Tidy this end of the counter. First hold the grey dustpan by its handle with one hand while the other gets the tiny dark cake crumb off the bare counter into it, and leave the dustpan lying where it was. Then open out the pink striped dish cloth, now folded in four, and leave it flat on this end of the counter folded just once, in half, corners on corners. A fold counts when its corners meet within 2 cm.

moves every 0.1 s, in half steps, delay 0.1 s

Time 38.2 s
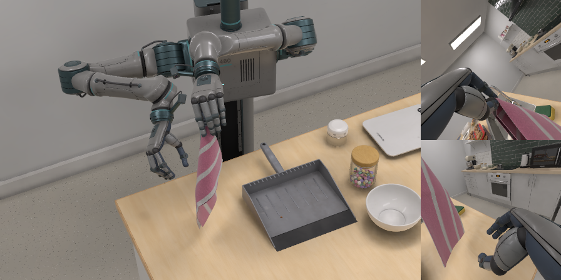C543 R458830583553571454434500425040t515520622i521575623m504575623r488576619l472577607e378818672 L481773557514580441513558581000t517454622i522441622m503453623r488452620l472450606e544776656

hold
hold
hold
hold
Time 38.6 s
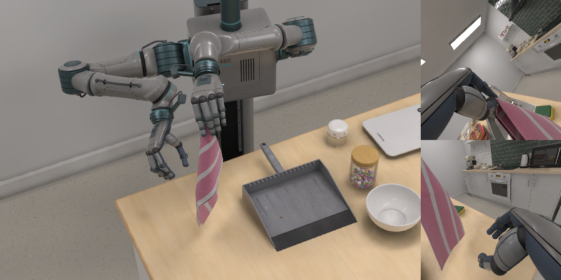C543 R458830583553571454434500425040t515520622i521575623m504575623r488576619l472577607e378818672 L481773557514580441513558581000t517454622i522441622m503453623r488452620l472450606e544776656

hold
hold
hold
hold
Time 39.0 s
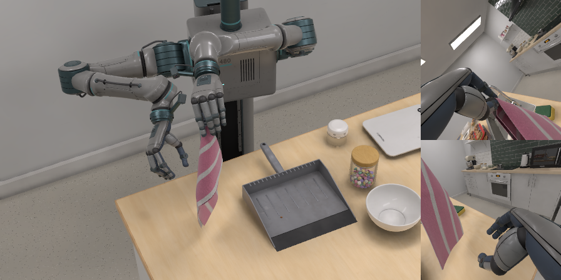C543 R458830583553571454434500425040t515520622i521575623m504575623r488576619l472577607e378818672 L481773557514580441513558581000t517454622i522441622m503453623r488452620l472450606e544776656

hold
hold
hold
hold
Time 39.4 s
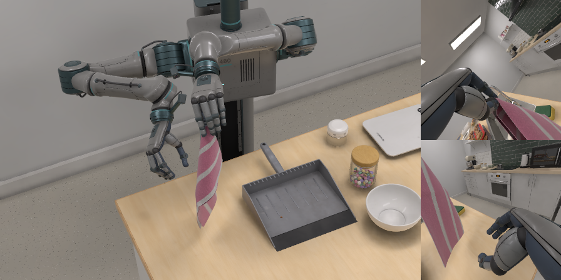C543 R458830583553571454434500425040t515520622i521575623m504575623r488576619l472577607e378818672 L481773557514580441513558581000t517454622i522441622m503453623r488452620l472450606e544776656

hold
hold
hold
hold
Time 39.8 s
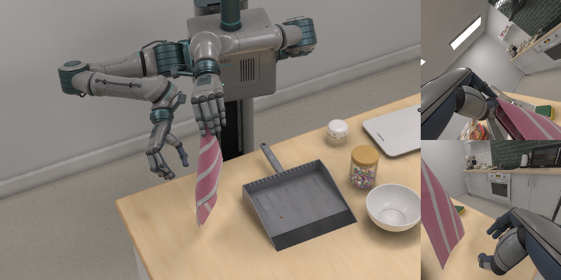C543 R458830583553571454434500425040t515520622i521575623m504575623r488576619l472577607e378818672 L481773557514580441513558581000t517454622i522441622m503453623r488452620l472450606e544776656

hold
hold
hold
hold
